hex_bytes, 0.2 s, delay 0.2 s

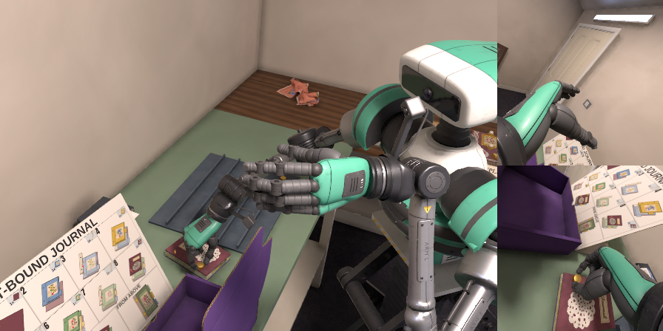R -71 933 911, 0 100 0, -82 0 -57, 9, tips 15 30 124, 16 63 125, 7 45 63, -10 41 56, -22 41 51. L 51 370 563, -89 11 44, 45 22 86, 96, tips 15 12 123, 21 -106 124, 4 -106 125, -13 -107 122, -28 -104 102. Base. Camera 979, 3 56 83, 100 -6 0

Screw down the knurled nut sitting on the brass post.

7E67ED7FF8067FC382D988008008007F98108008007FE8388017FA81A7FD7EC82A800800800800800800000800800800800800800800800800800800800800800800800800800
